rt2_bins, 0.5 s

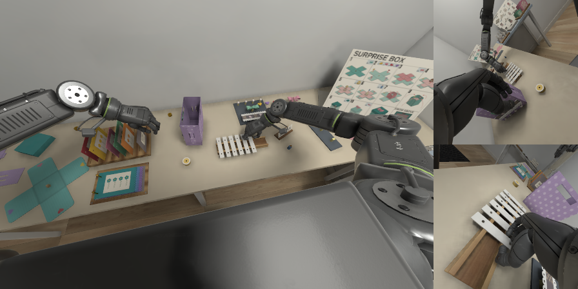R 457 -255 812, -1 0 -100, 2 100 0, 13, tips 14 21 90, 14 57 91, 5 36 62, -8 34 56, -18 33 50. L 452 150 1004, 10 -14 -99, 16 98 -12, 11, tips 12 -27 104, 20 -52 105, 5 -51 105, -8 -34 55, -18 -33 50. Base. Head -12 60. Camera 119 -13 1419, 49 -10 -87, -20 -98 0

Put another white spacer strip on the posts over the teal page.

0 128 128 128 128 128 128 235 128 130 128 129 124 128 128 128 128 128 128 128 128 128 128 128 128 128 128 128 128 218 128 128 128 128 128 128 128 128 128 128 128 128 128 128 128 128 128 128 128 128
